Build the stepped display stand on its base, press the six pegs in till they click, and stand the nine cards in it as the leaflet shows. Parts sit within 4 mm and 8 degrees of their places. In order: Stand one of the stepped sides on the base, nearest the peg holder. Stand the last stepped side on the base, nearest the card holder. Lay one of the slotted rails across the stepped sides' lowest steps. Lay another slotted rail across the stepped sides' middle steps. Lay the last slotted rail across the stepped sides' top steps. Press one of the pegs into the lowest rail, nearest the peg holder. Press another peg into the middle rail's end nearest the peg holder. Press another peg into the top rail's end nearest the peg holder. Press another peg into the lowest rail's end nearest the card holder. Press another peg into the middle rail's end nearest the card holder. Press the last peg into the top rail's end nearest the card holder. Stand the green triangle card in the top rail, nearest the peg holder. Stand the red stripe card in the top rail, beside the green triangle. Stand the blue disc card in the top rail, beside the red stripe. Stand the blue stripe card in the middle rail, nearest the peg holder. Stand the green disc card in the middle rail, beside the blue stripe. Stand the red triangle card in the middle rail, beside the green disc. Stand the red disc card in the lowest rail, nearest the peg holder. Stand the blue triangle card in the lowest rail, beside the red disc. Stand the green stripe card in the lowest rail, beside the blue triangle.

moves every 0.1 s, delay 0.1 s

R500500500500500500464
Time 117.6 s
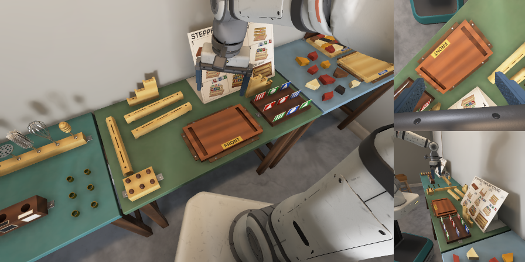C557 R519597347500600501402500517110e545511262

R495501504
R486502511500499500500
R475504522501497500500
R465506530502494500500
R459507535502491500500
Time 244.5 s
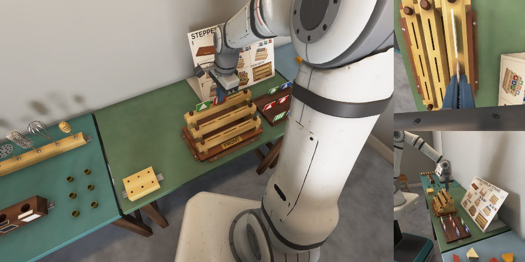C557 R523629369499600501453499588001e539518293

hold
hold
hold
hold
R500500500
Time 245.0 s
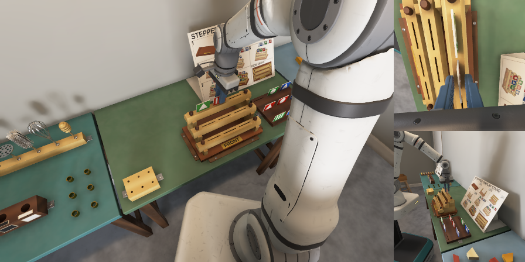C557 R523629369499600501453499588016e539518293

hold
hold
R500489500
R503479500
R517475502
R535480504
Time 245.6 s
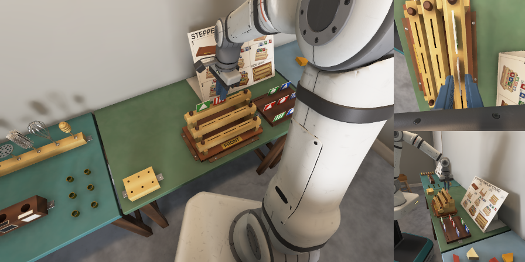C557 R524623369499600501453499588016e540517291

R549490508
R555499508
R556506508
R557508508
R557508508
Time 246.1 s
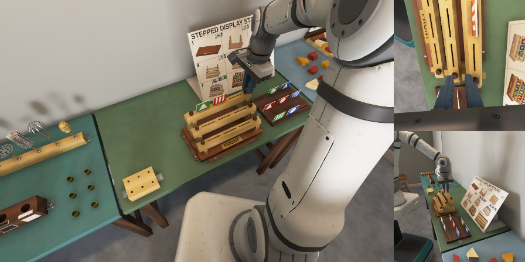C557 R547620372499600501453499588016e547517291

R557508508
R557509507
R557509508
R557511508
R556515508
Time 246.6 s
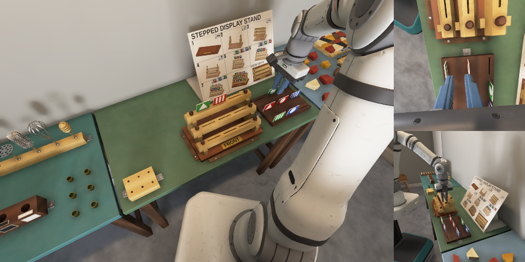C557 R579625377499600501453499588016e557520298

R552522507
R547530506
R538540505
R528547504
R516548503
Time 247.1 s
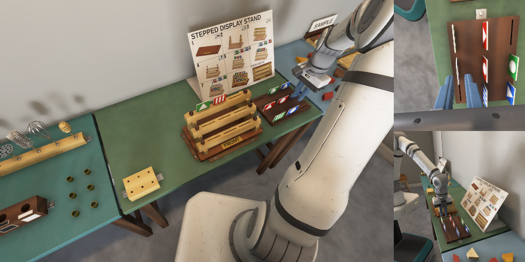C557 R602637380499600501453499588016e570528309

R507544501
R502534500
R500523500
R500511500
hold
